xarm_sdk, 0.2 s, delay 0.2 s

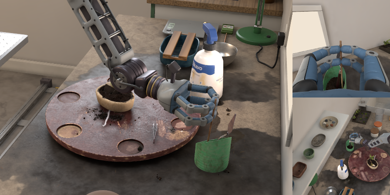R 1114 -310 177, 94 -34 -9, -34 -94 -4, 0, tips 18 -8 130, 18 7 130, -18 7 131, -18 -8 131. Camera 1167 -1310 786, -19 84 -50, 97 23 2
arm.set_servo_cartesian([1113.8, -309.7, 176.8, -154.7, -84.3, -45.3])
arm.set_gripper_position(0)
arm.move_thumb(18.5, -8.0, 130.0)
arm.move_index(18.4, 7.2, 130.2)
arm.move_middle(-18.4, 7.2, 130.8)
arm.move_ring(-18.4, -8.1, 130.8)

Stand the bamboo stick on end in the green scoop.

arm.set_servo_cartesian([1115.6, -311.1, 167.2, -156.6, -83.1, -43.4])
arm.move_thumb(18.5, -5.0, 129.0)
arm.move_index(18.4, -0.6, 125.2)
arm.move_middle(-18.4, -0.8, 126.8)
arm.move_ring(-18.4, 2.9, 122.8)
